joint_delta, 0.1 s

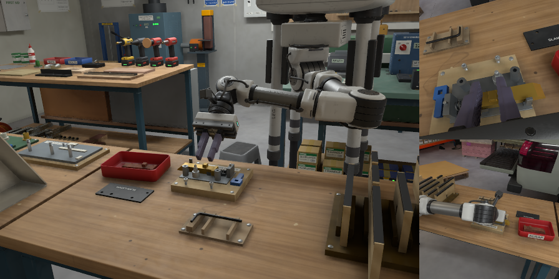R joints -45 85 86 128 147 94 -85, 779 -99 67, 82 11 -56, 13 -99 0, 21. Torso joints 584. Base. Camera 1494 338 404, -81 -48 -33, -50 87 -4

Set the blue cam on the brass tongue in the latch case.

R484508477506476478530540 B500500500
